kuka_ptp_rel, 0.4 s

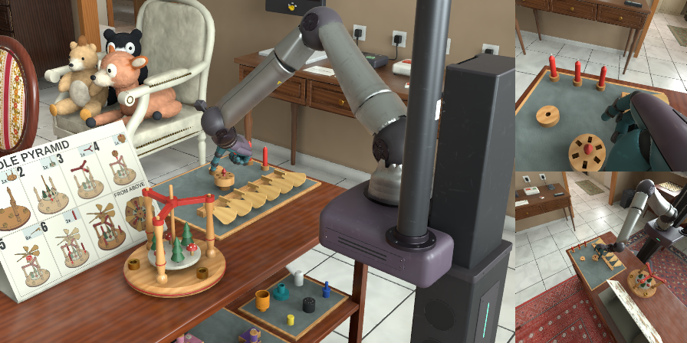R joints 18 58 33 88 89 -64 -12, 674 -87 92, 45 -5 -89, -12 -99 0, 52, tips 15 1 124, 15 92 126, 6 43 74, -10 40 66, -22 39 60. Torso joints 674. Base. Camera -508 1060 790, 62 -67 -40, -73 -68 1

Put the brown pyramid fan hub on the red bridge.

PTP_REL {A1 -1.01, A2 3.26, A3 -1.14, A4 -2.27, A5 -1.46, A6 0.66, A7 1.05}
GRIP(51.2)
